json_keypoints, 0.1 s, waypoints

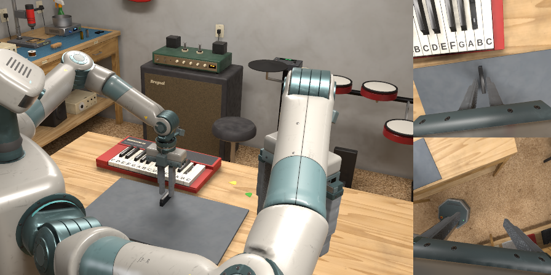R 387 -480 1272, 0 0 -100, 0 -100 0, 128. L 600 228 905, -1 0 -100, 48 -88 0, 24. Base. Camera -162 -900 1776, 57 69 -44, 78 -63 2
{"right": {"points": [387.6, -480.3, 1392.2, 387.4, -406.1, 1272.3, 387.4, -554.1, 1272.1]}, "left": {"points": [600.6, 228.5, 1025.1, 610.5, 209.0, 905.1, 589.3, 247.6, 905.2]}, "base": [0.0, 0.0, 0.000]}

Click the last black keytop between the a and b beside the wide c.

{"right": {"points": [387.8, -480.2, 1392.0, 387.6, -406.1, 1272.1, 387.6, -554.1, 1272.0]}, "left": {"points": [600.7, 228.2, 1019.7, 610.8, 208.8, 899.7, 589.6, 247.3, 899.8]}, "base": [0.0, -0.2, -0.001]}
